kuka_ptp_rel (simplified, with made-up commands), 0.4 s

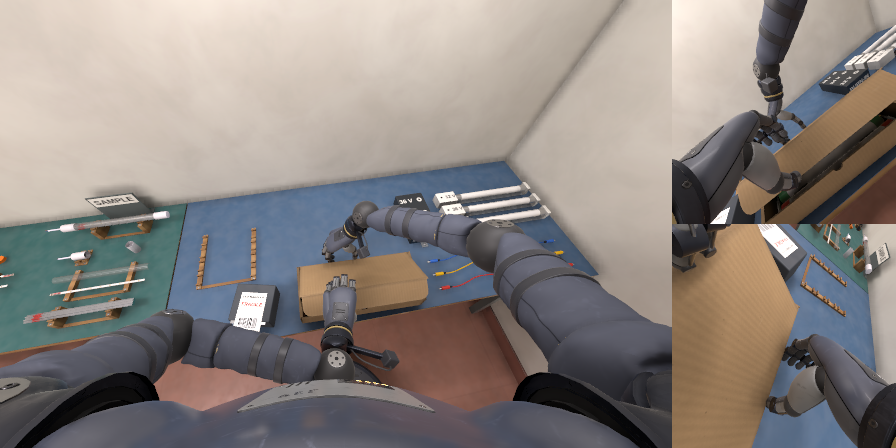R joints 56 14 -95 59 -92 47 129, 497 -23 846, -3 -23 -97, -2 97 -23, 60, tips 15 9 125, 21 84 125, 4 84 125, -13 85 122, -27 87 109. L joints 26 18 -101 112 -38 -94 97, 325 -32 945, 39 -8 -92, -92 5 -40, 58, tips 15 -11 124, 21 -84 125, 4 -84 125, -13 -84 121, -28 -87 109. Torso joints 893. Base. Head 0 56. Camera 121 0 1593, 57 0 -82, 0 -100 0

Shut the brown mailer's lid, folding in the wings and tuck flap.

R: PTP_REL {A1 0.01, A2 0.01, A3 -0.02, A4 0.05, A5 -0.03, A6 -0.01, A7 0.06}
R: GRIP(58.3)
L: PTP_REL {A1 1.05, A2 0.52, A3 2.89, A4 1.45, A5 5.68, A6 1.06, A7 -2.26}
L: GRIP(58.6)
